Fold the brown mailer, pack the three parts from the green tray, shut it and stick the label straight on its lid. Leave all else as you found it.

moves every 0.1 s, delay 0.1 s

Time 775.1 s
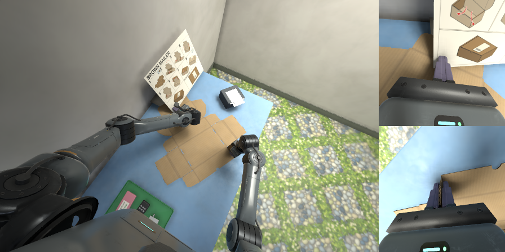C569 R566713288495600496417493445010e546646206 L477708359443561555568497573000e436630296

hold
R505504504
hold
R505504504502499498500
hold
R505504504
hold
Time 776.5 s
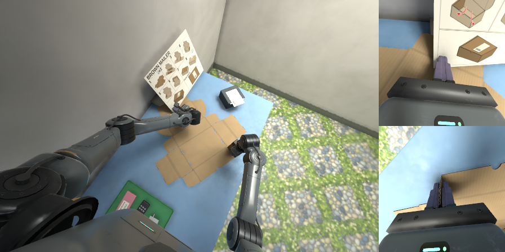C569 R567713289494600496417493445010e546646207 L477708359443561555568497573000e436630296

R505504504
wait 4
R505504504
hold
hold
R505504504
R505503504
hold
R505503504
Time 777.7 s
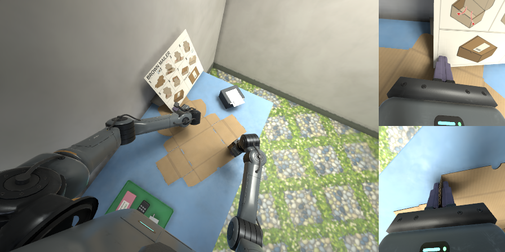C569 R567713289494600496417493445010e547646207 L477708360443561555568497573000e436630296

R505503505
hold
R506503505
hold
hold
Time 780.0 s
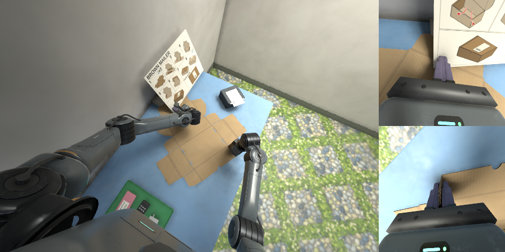C569 R568713290494600496418493444010e547645208 L477708360443561555568497573000e436630296

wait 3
R505503504
hold
R505503505
hold
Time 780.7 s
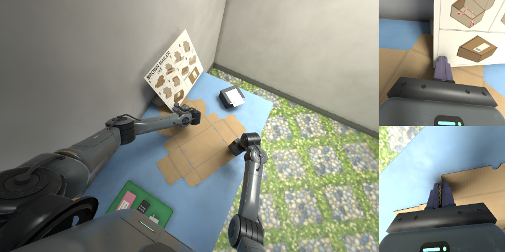C569 R568713291494600496418493443010e547645209 L477708360443561555568497573000e436630296

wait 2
R505503504
hold
R505503504
hold
R505503505
hold
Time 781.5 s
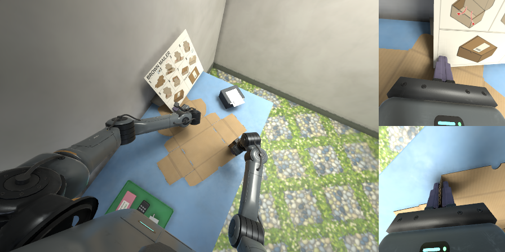C569 R568713291494600496418493443010e548645209 L477708360443561555568497573000e436630296

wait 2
R505503504
hold
R505503504
hold
R505503504
hold
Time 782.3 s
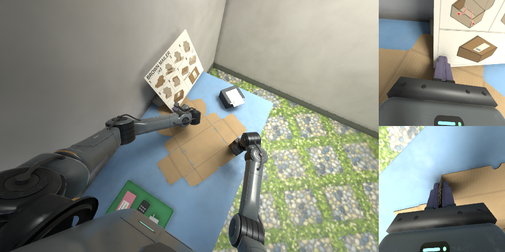C569 R569713291494600496418493443010e548645209 L477708360443561555568497573000e436630296

R505503504
R505503504502499497500
hold
R505503504
R505503504502500498500
hold
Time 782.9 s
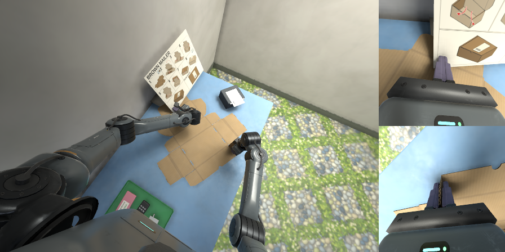C569 R569713292495600496419493442010e548645210 L477708360444561555568497573000e436630296

R505503504
hold
R505503504
hold
R505503504
hold
R505503504
hold
R505503504
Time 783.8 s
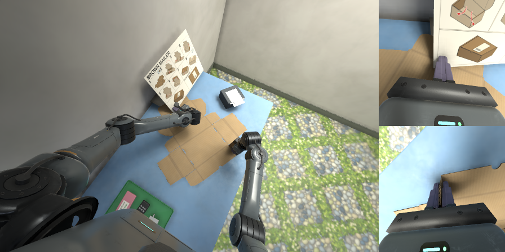C569 R569713292494600496419493442010e548645210 L477708360444561555568497573000e436630296

hold
R505503504
R505504504502499498500
hold
R505503504
hold
R505504504
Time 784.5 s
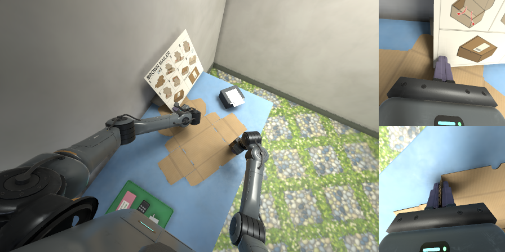C569 R569713292494600495419492442010e549644211 L477708360444561555568497573000e436630296

hold
R505504504
hold
R505504504
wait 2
R502503502 L473506511
R500503501 L475506511
R498502500 L478505509
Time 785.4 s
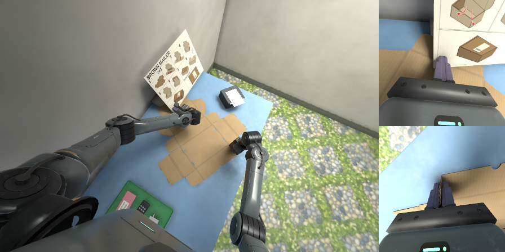C569 R569713292494600496419493442009e549644210 L477708360443561555568497573000e436630296

R496502499502500498500 L481504508
R496502499 L486503505
R495502499 L490502503
L494501501
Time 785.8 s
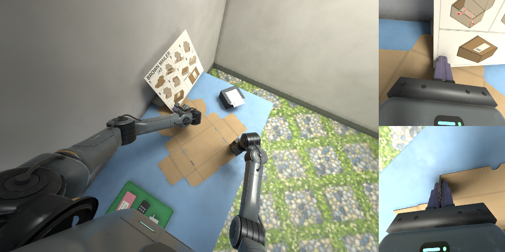C569 R568713291496600497419495441007e549646207 L476708359442561554567498574000e436631294

L499499499
L505493495
L512486490
L523478483
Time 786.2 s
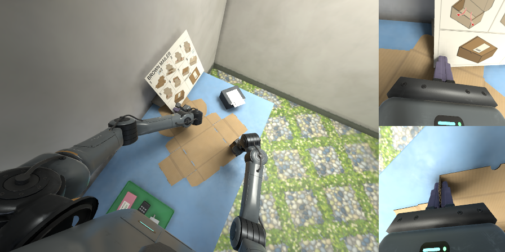C569 R569713291497600497419496442007e549646207 L478707357441560553566499575000e438631294

L530473476
L534474466
L534480458500498499500
R497501499 L533490454500493491500
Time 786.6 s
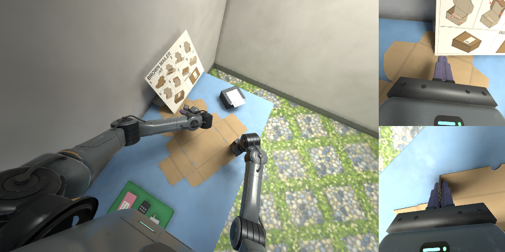C569 R568713291497600497419496442007e549646207 L490696347441561553566498575000e441631293

R498501498 L530497454499488482500
R501502495 L524503460498484477500
R503502491 L520507467498482474500
R506502488500500500500 L517509472498481472500
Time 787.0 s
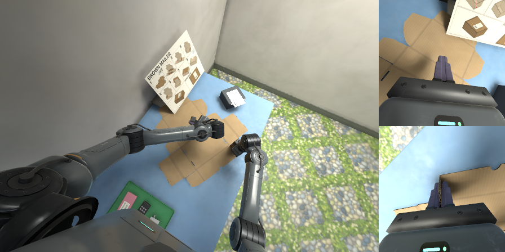C569 R568713290497600498419496442007e549646206 L504693327449575543551485585000e444636286

R508502486 L516510473498481472500
R509502485 L517509474498482473500
R509502485 L518508474498482473500
R509502485500501500500 L518508475499482472500
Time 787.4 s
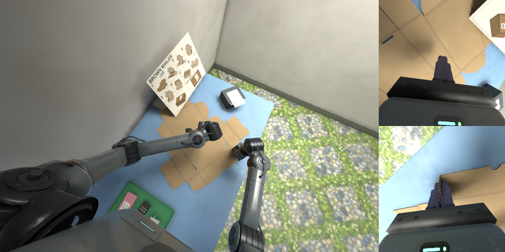C569 R571713285497600498419496442007e548648202 L512697315475592530515474595000e439643274

R508502485 L518507475499482472500
R507502487 L518506475498482472500
R506502489 L518505476498482472500e496511437
R505502491 L518505476499482472500
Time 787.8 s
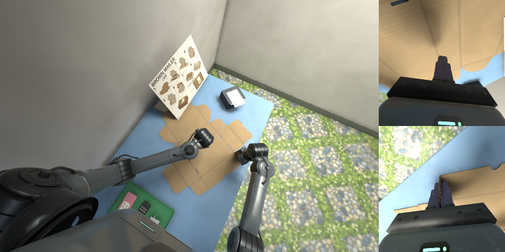C569 R575713280496600498418496442007e547649197 L520700305509597525477478595000e433650255

R503502494 L517505477499482474500
L513503482499486479500
R501503498 L509501488500490484500
L505501493500495491500
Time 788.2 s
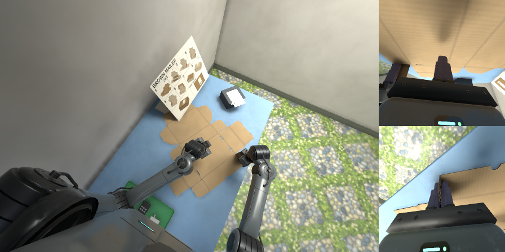C569 R576713278497600498418496442007e547649196 L527702295538588528448495585000e436650224

hold
hold
hold
R501502499500501500500
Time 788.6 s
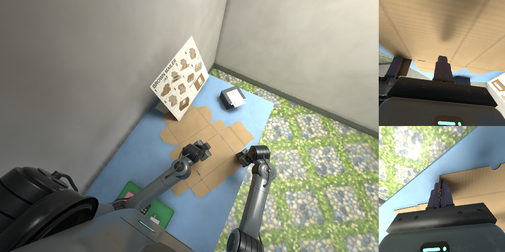C569 R576713277496600498418496442007e547649196 L528702294543585530444499583000e437648218

hold
R501502499500500500513
R501501499
R502501499500500500538
R504501501
R508500504500501500540
R511499506500501500540
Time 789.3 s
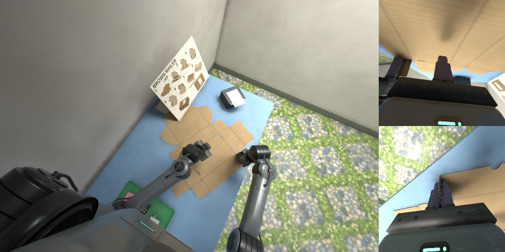C569 R577713278496600498418496442013e547649197 L528702294543585530444499583000e437648218

R511498508500500500540
R509498507
R507497505
R505497503
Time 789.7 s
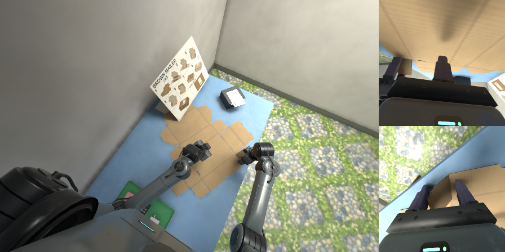C569 R581713281496600497418495443068e550648201 L528702294543585530444499583000e437648218

hold
hold
hold
R500499500
hold
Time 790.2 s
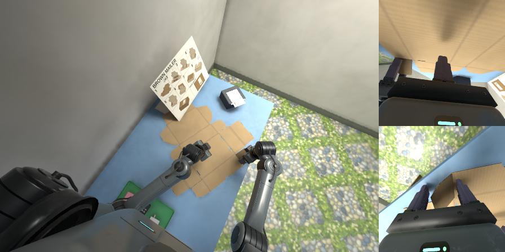C569 R582712281496600497418495443068e551647202 L528702294543585530444499583000e437648218

R500496500e500496499 L500496500e501496500
R500490500e500489499 L500489500e501489500
R500482500e500482499 L500482500e500482500
R500476500e499479500 L500477500e500479501
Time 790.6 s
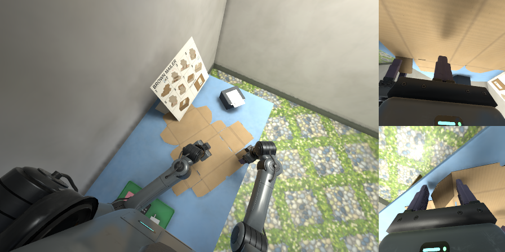C568 R580711286496600497418495443068e547647206 L525701298543585530444499583000e434648223

R500474500e498479500 L500474500e499479501
R500476500e499480500 L500476500e500480501
R500479500e500480500 L500479500e500480501
R500481500e501480500 L501481500e500480500
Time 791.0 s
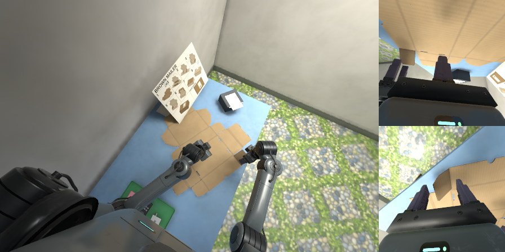C569 R581710284496600497418495443068e548647204 L527700296543585530444499583000e435648221

R500482500e501480500 L500481500e500480500
R500480500e501480500 L500480500e500480500
R500480500e500480500 L500481500e500480500
R500482500e501480499 L500483500e501480500
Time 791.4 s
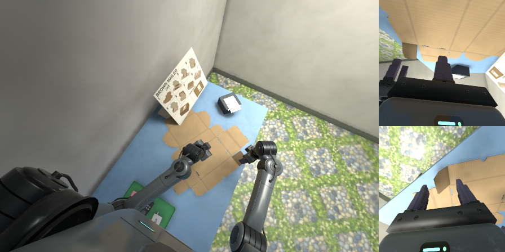C569 R581709283496600497418495443068e549646204 L527699296543585530444499583000e435648220

R500488500e503481499 L500487500e501480499
R500495500e503489499 Le501489499
hold
hold
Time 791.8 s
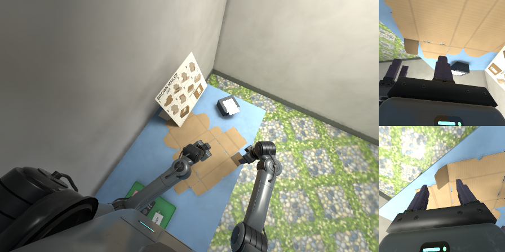C569 R577714282496600498417496444068e545649202 L523704295544585530445499584000e431650221

hold
hold
R499501503501493500526 L499510500
R498502505501485500500 L498522500
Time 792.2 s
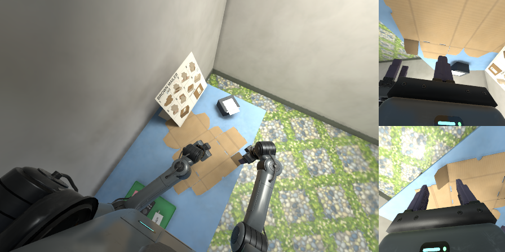C569 R577714282496600498418496443068e544649202 L523704295544585530445499584000e431650221

R497503508501477500500 L498535499500499500500
R495505511501470499500 L498544499
R495505512501467499500 L497548499
R495505512501467500500 L497547499500499499500
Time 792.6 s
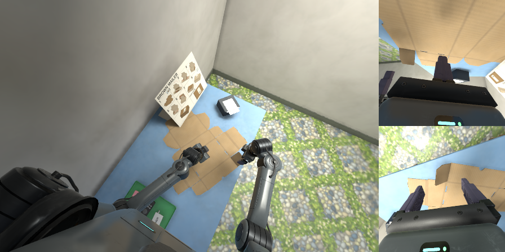C569 R576716286498600498446497416094e548648205 L522721295543585530444499583000e433650221

R495505512501467500500 L497543499
R495505511501468500500 L498537498
R494505512501468500500 L498526499
R494505512501467500500 L499515499
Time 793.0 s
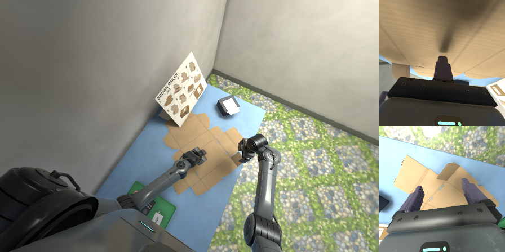C569 R573718291499600499494499400094e555645210 L521740294544585530444500583000e436651225

R495505512501467500500 L498509499
R495507511501468500500 L498506499
R495513510501472500500 L497508498
R495518508501478500500 L496510498
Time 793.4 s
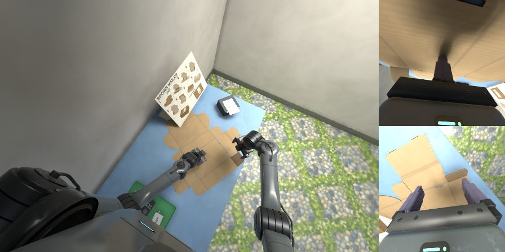C569 R571722296500600500542500409094e562639217 L521742294544584531444500583000e436651227

R498518504501488500500 L495511497499500501500
R500515501500496500500 L495512497
R500511500 L495513497
R501509501
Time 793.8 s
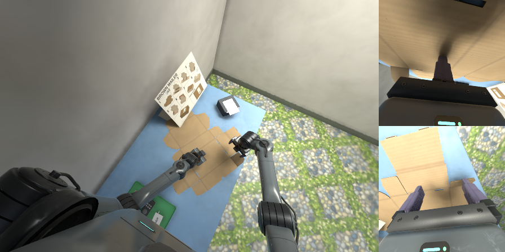C569 R570729298500600500556500417094e563636222 L521742294545584531444500583000e436651226

R504510502
R506512504
R506514504
R505514503
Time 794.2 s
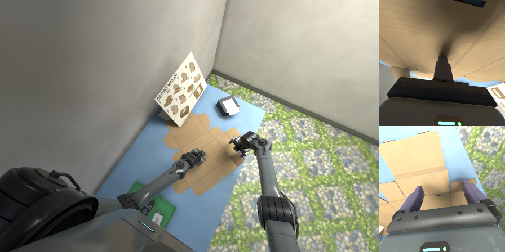C569 R573734300500600500556500417094e563633226 L521742294545584531444500583000e436651226

R505515503e491488519
R505515504501500500500e487486522
R504513506502500500500e485490517
R501511501501500499500e486499508
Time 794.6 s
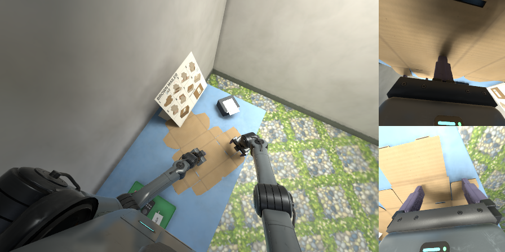C569 R575740302500600501556501417094e559627236 L521742294545584531444500583000e436651226

R498509495499500499500e488505500
R499505496499501500500e490508496
R499502498e494506496
Re497503498
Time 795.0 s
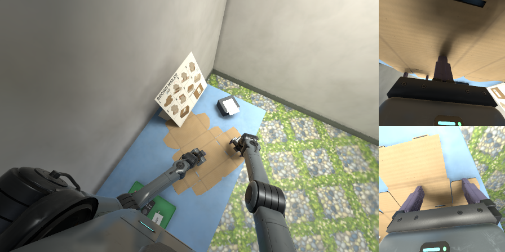C569 R575743302500600501556501417094e554627237 L521742294545584531444500583000e436651226

hold
hold
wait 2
R499495498
R497490497e493528468
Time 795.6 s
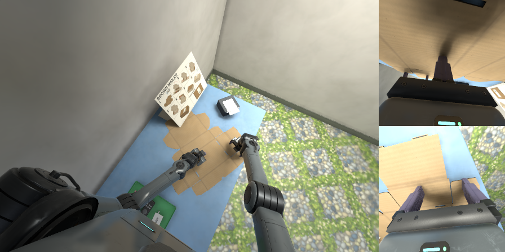C569 R575743301500600501556500417094e553628237 L521742294545584531444500583000e436651226

R493484493e495527464
R493475493
R488471485
R484470475
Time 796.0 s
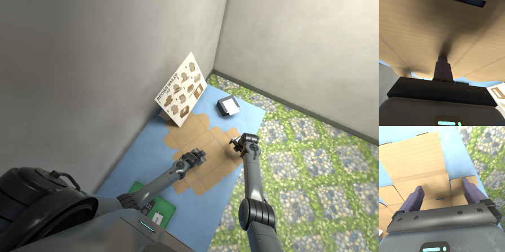C569 R573735300500600501556500417094e549640221 L521742294545584531444500583000e436651226

R479476465501501501500
R476487458501502502500
R473496454502503502500
R471501454502504502500
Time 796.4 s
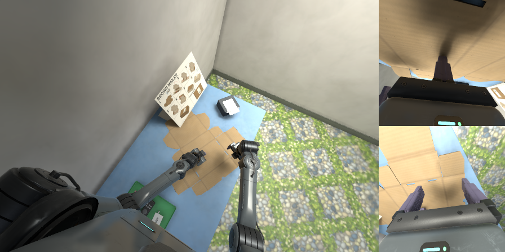C569 R564725286499600502555502416094e541650200 L521742294545584531444500583000e436651226

R474503459502503502500
R481503470502502502500
R489502482
hold
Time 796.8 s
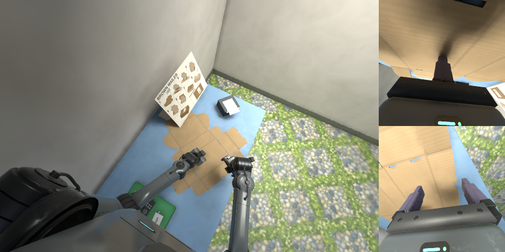C569 R553725270497600506550507414094e532653180 L521742294545584531444500583000e436651226

R499500498
hold
hold
hold
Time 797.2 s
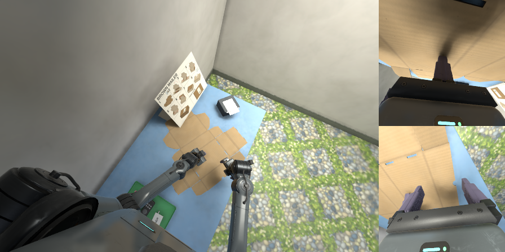C569 R552725268496600506550507414094e531653178 L521742294545584531444500583000e436651226

hold
R499501498
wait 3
R499505499e498500501
R499512499e499500503
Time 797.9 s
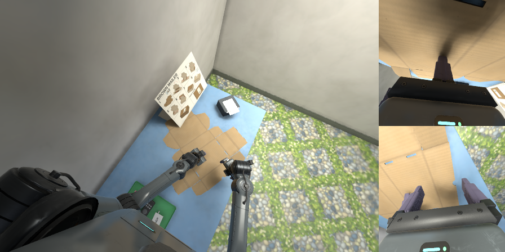C569 R552725268496600506550507414094e531653178 L521742294545584531444500583000e436651226

R499520499e502500504
R501526500e504500506
R501528500
R500527499
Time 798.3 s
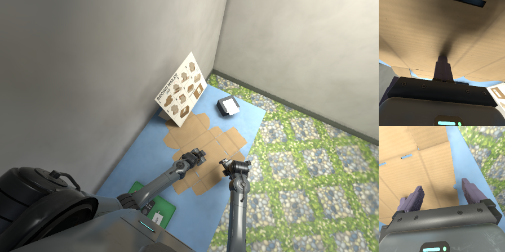C569 R552734268496600506550507414094e532653180 L521742294545584531444500583000e436651226

R500522498
R500515499
R499509499
R499505499
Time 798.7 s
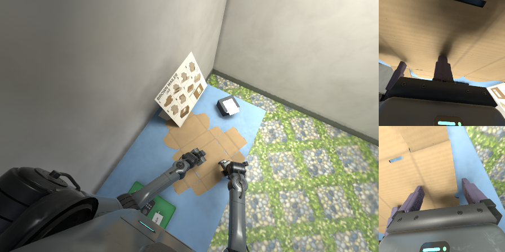C569 R552743268496600506550507414094e534653184 L521742294545584531444500583000e436651226

hold
R500503499
hold
hold
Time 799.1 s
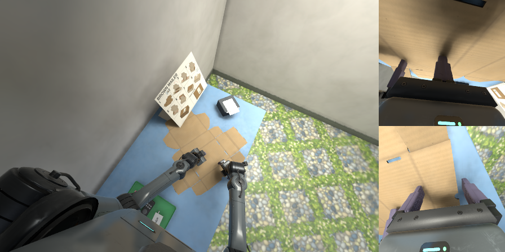C569 R552744268497600505550506414094e534653184 L521742294545584531444500583000e436651226

R499502500 L494514497
L494515496
R498501502 L494516496
R496501504
R495501506
R495501504 L495516495
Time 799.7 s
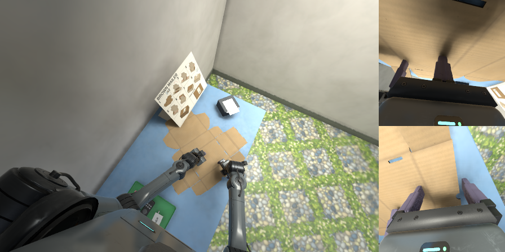C569 R552744269497600505550506414094e534653185 L521742294545584531444500583000e436651226

R495501504 L496516494
R495501504 L496516493
hold
R496500503
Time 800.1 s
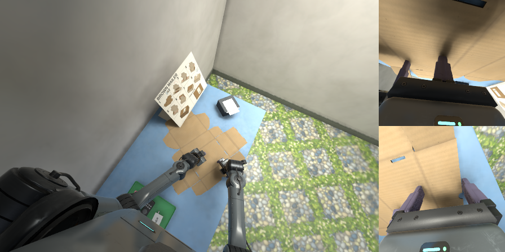C569 R551744270497600505550505414094e535653186 L521742294545584532443499582000e436651226

hold
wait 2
R496500503e509500499
Re518500499
Re520499500
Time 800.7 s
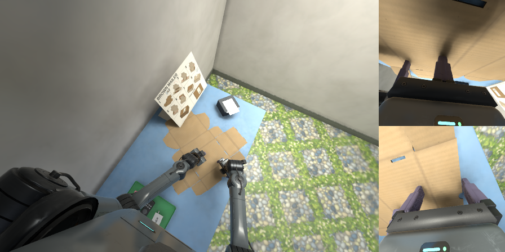C569 R551744270497600505550505414094e537653186 L521742294545583532443499582000e436651226

Re521498502
Re522497504
Re522496505
Re523495506
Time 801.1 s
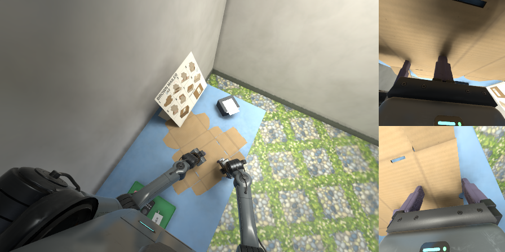C569 R551744270497600505550505414094e546652187 L521742294545583532443499582000e436651226

Re524494508
Re524493509
Re524492510
Re524491512
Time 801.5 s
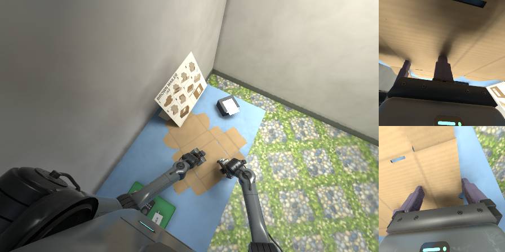C569 R551744270497600504550505414094e556649190 L521742294545583532443499582000e436651226

Re523490513
Re523489514
Re521488514
R496500503501500503500e513491512
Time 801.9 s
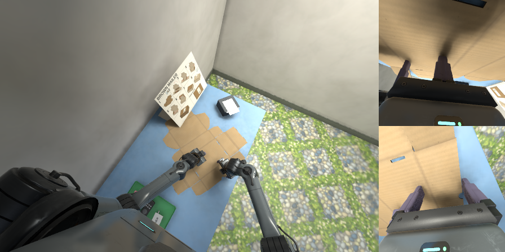C569 R551744270497600504550505414094e566645195 L521742294545583532443499582000e436651226

R497499503499500505500
R497499502498500508500
R497498502497500509500
R496498502496500510500
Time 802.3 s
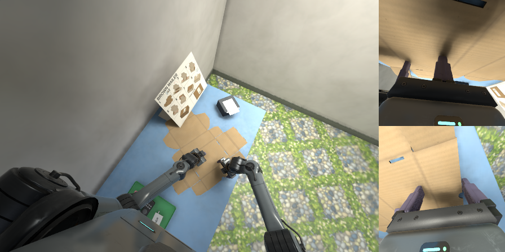C569 R551744270489599500549506413094e569642200 L521742294545583532443499582000e436651226

R496498502496499510500
R495498502499495507500e503494513
R493497501503489505500
R494495501506490504500
